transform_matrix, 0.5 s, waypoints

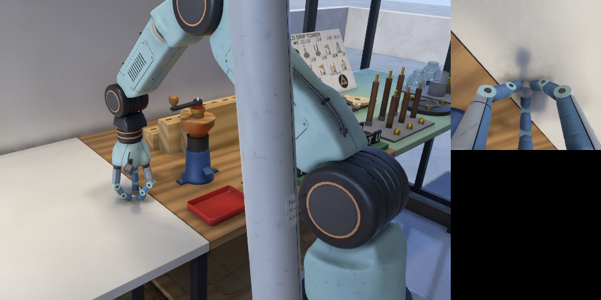R 517 63 14, 0 -1 -100, 88 48 0, 18, tips 0 -17 146, 15 8 146, -15 8 146. Base. Camera -306 468 552, 69 -59 -42, -64 -77 3
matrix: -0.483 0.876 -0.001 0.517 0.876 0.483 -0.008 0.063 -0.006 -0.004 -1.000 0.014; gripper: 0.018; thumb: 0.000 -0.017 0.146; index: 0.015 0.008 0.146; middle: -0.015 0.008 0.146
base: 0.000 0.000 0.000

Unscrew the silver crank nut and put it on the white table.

matrix: -0.471 0.882 0.000 0.518 0.882 0.471 -0.007 0.063 -0.007 -0.003 -1.000 0.023; gripper: 0.037; thumb: 0.000 -0.029 0.146; index: 0.025 0.014 0.146; middle: -0.025 0.014 0.146
